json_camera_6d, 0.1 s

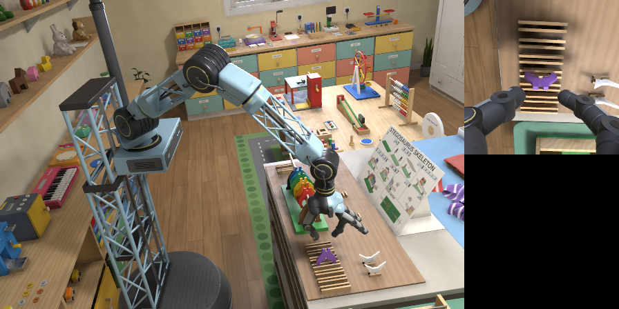R 319 270 1313, 12 86 49, 99 -15 1, 42, tips 0 -33 176, 30 125 157, 0 32 178, -30 124 157. Camera 1071, -12 -87 -48
{"arm": {"position": [0.319, 0.270, 1.313], "rotation": [-0.081, -0.488, 0.869, 0.989, -0.148, 0.009], "gripper": 0.042, "thumb": [0.000, -0.033, 0.176], "index": [0.030, 0.125, 0.157], "middle": [0.000, 0.032, 0.178], "ring": [-0.030, 0.124, 0.157]}}

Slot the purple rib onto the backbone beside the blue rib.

{"arm": {"position": [0.322, 0.290, 1.310], "rotation": [-0.080, -0.479, 0.874, 0.989, -0.146, 0.011], "gripper": 0.042, "thumb": [0.000, -0.034, 0.176], "index": [0.030, 0.124, 0.157], "middle": [0.000, 0.032, 0.178], "ring": [-0.030, 0.124, 0.157]}}
